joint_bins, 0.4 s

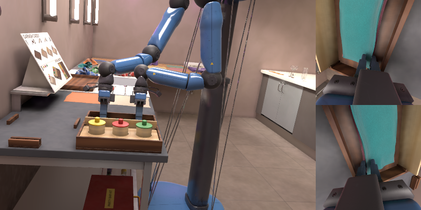R joints -41 30 54 13 -71 -136, 485 198 882, 3 31 -95, 9 95 31, 16. L joints -17 -17 113 -18 -98 9, 324 213 883, 3 31 -95, -9 -95 -31, 16. Torso joints 796. Base. Camera 513 1397 1286, -22 -94 -26, -98 20 10

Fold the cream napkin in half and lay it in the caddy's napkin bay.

128 126 135 128 123 129 43 126 128 131 128 125 129 43 128 128 128 128
